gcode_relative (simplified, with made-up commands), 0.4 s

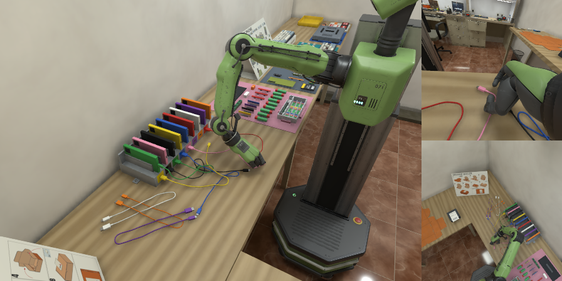R 348 -306 29, -40 14 -91, 31 95 2, 13, tips 17 27 107, 17 67 107, 6 44 74, -10 40 66. Base. Camera 1116 -25 789, -65 -42 -63, -52 85 -2

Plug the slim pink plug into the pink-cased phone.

G91 G1 X3.3 Y9.1 Z-0.4 A-1.9 B-1.1 C1.7 S12.6
